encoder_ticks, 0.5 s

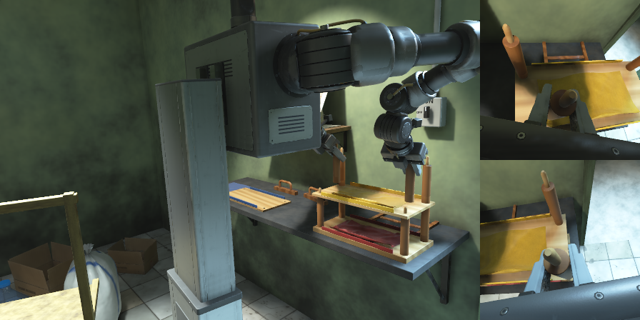R joints 96 22 -121 124 -55 -56 -11, 542 -127 1103, 69 17 -71, 24 -97 0, 25. L joints 91 30 -114 125 -61 -57 -13, 543 168 1104, 70 -13 -71, -18 -98 0, 25. Torso joints 930. Base. Camera -413 -756 1368, 48 85 -19, 86 -50 -6
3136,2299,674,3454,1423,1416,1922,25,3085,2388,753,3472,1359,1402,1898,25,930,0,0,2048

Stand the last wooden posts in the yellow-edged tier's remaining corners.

3136,2306,674,3456,1428,1415,1914,0,3086,2382,753,3470,1353,1403,1907,0,930,0,0,2100
